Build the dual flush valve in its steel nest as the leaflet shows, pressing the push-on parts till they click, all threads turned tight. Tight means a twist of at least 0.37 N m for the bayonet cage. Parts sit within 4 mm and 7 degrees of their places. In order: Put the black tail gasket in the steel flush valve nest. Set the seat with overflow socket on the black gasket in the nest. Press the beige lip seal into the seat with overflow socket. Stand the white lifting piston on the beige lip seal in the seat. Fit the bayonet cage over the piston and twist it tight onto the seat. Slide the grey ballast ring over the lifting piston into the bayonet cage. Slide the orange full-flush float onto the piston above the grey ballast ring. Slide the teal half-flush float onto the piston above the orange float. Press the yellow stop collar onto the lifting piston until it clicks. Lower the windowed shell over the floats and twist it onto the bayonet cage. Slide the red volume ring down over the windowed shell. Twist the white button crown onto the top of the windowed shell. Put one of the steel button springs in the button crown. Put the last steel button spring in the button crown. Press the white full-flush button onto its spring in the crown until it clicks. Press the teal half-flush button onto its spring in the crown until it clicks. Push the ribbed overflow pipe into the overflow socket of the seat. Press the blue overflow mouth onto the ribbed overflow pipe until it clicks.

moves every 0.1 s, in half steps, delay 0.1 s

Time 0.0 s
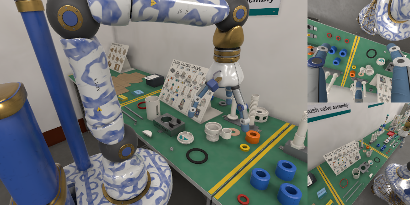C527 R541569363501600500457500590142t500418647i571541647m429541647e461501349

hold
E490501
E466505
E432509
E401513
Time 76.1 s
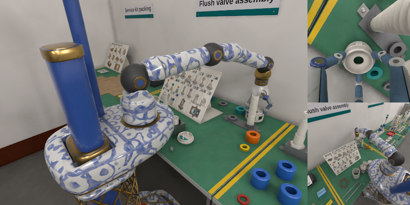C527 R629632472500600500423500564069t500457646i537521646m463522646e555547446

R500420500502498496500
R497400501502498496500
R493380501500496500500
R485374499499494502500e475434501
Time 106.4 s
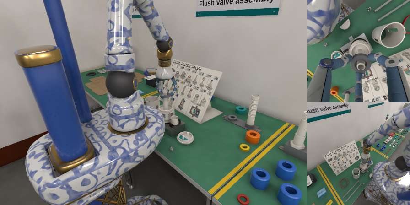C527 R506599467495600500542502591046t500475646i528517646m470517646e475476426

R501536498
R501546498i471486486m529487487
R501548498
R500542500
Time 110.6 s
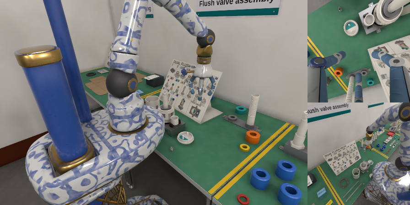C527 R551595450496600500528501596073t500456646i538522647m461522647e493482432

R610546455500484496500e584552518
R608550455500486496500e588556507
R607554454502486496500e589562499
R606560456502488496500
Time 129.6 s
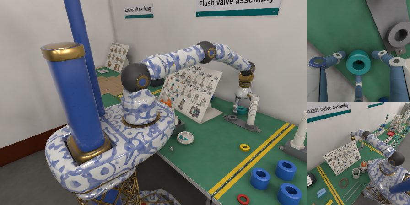C527 R618642491500600501409500542073t500456646i539522647m462522646e551548457

Rt500505500i495497500m504498500
Rt500505500i495497500m504498500
Rt500505500i495497500m504498500
Rt500505500i495497500m504498500
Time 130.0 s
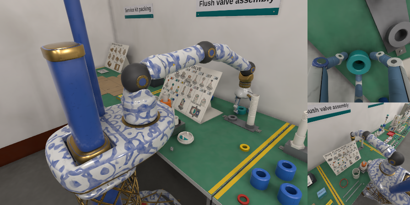C527 R618642491500600501409500542061t500462647i533519647m466520647e551548457

Rt500505500i495497500m504498500
Rt500505500i495497500m504498500
Rt500499500i500499499m504497500
Rt500506498i492495497m507496498
Rt500512496i484490494m515491495
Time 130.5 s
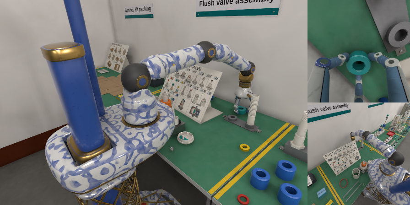C527 R618642491500600501409500542053t500466647i529517647m469518647e551548457

Rt500519494i477487491m520488492
hold
Rt500517494i479488491m520489492
hold
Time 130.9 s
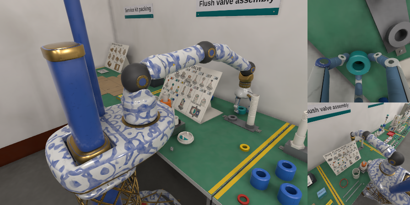C527 R618642491500600501409500542050t500467646i528517646m470517646e551548457

Ri480487491
hold
R500496500
R500488500
R500474500
R500458500
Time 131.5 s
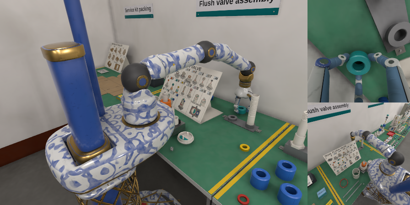C527 R618641491500600501409500542050t500467646i528517646m471517646e551548457

R500438500499498502500
R500416500499496502500
R498398499500494500500
R494382495500492500500e478426496
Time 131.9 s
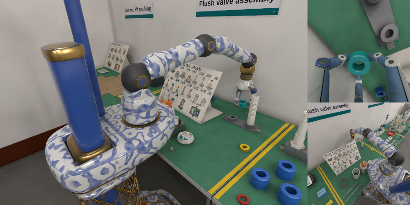C527 R618629491500600501408500540050t500467646i528517646m471517646e550539456

R488372492500490500500
R481368493497488501500
R469370490497488501500
R457376484499488502500
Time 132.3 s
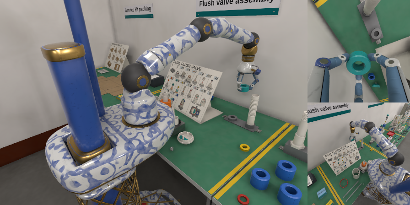C527 R616603489501600501406501534050t500467646i528517646m471517646e544523454

R440384482499488502500
R425396481499486502500
R405414485499486502500
R386436492499486502500
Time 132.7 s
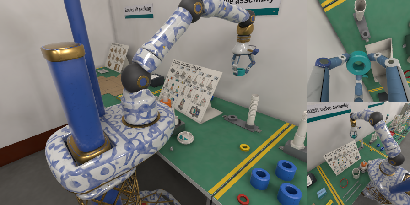C527 R604578486501600500403501525050t500467646i528517646m471517646e532502449

R374460499497486501500
R370482508497488501500
R370502517499488502500
R371518524499490502500
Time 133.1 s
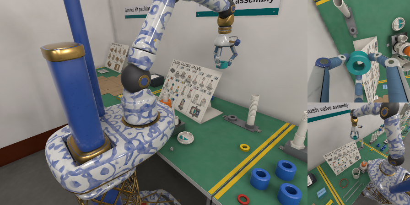C527 R578569485502600500401502516050t500467646i528517646m471517646e513485442

R387530527499492502500
R412536526499494502500
R444536520499496502500
R472532511
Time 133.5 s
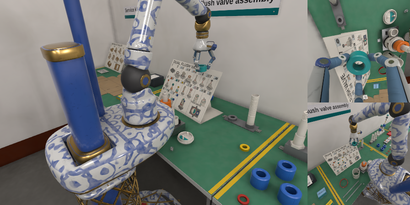C527 R555575490502600500400502509050t500467646i528517646m471517646e502480439

R489522504499498502500
R497510501
hold
Ri481486491m521489491
